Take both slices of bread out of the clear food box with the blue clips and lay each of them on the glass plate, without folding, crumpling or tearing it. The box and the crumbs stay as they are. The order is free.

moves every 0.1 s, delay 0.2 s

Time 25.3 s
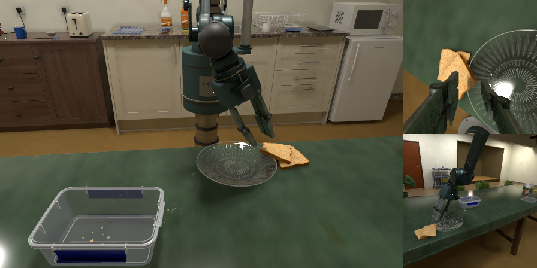C528 R544597434545589507420544460043e511425542

R505516503
R506517503
R506515503
R506511503
R505508502
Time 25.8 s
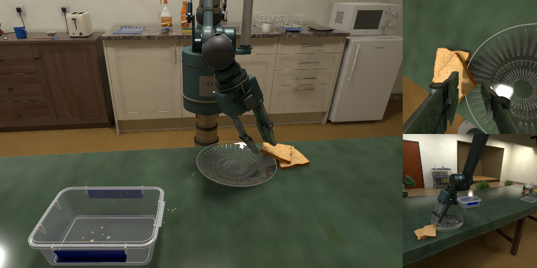C528 R546606435545589506419544460043e512429538

R505504503
R506501503
R506498503
R505496503
R505493504
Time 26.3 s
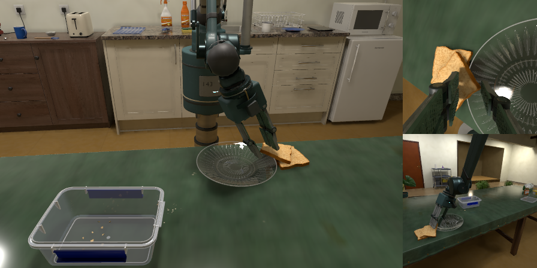C528 R550609436545589507419544460043e514431536

R506491503
R505490502
R504490502
R504492502
R503494501
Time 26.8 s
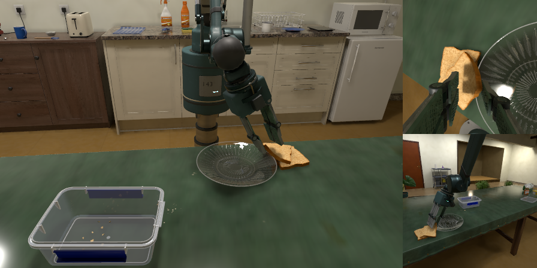C528 R553605438545589507419543460043e515428539

R501497500
hold
hold
R500500500500500500484
hold
hold
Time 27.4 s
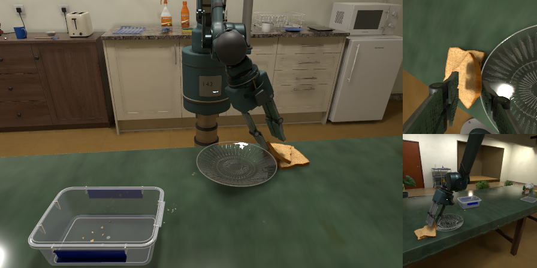C528 R554603439545589507419544460043e516426541

hold
R500500500500500500487
hold
R499500500500500500493
R498499499
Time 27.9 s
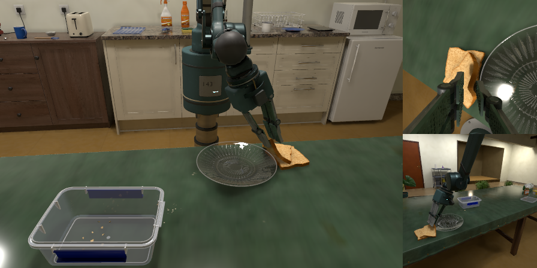C528 R554603438545589507419544460015e516426541

R498499499
R498499499
R498499499
hold
hold
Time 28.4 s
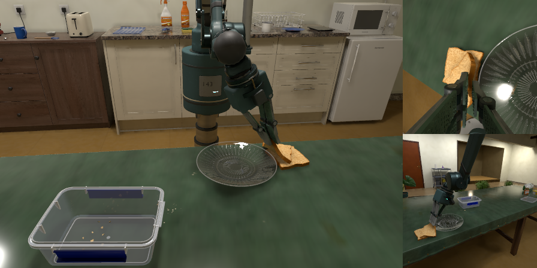C528 R553602438545589507419544460007e515426541

hold
R504494502
R510487505
R513483507
R514482507
R515480507
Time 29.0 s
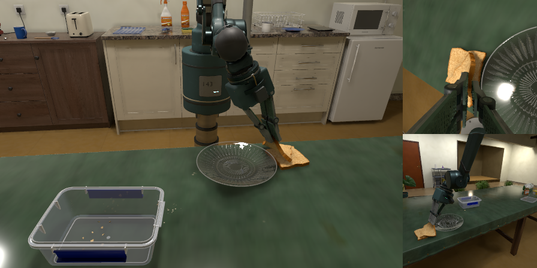C528 R555599439545589507419544460007e516424543

R515479507
R514479506
R514476506
R514473505
R513470504
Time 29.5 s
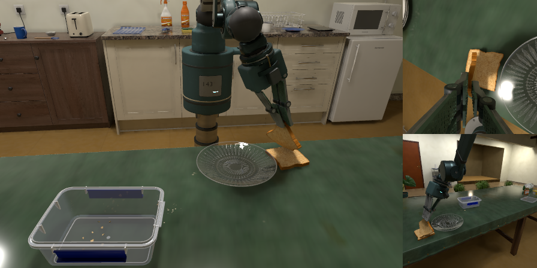C528 R563588443544590507419543460006e519417552

R510468501
R507466499
R503463496
R499461494
R497461493
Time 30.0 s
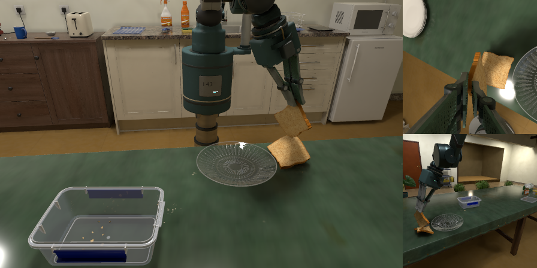C528 R569570444544590507419543460006e521409563

R496461492
R495461491
R493462490
R486468486
R477475482
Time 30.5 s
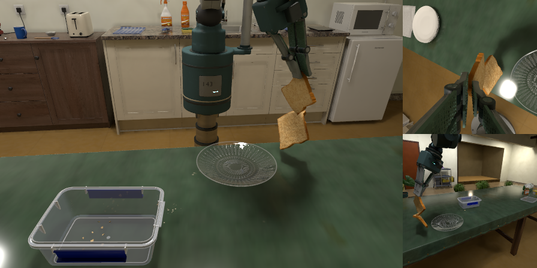C528 R568548440544590507419543460006e519404572

R471486478
R467495477
R465500477
R465500478
R465501478
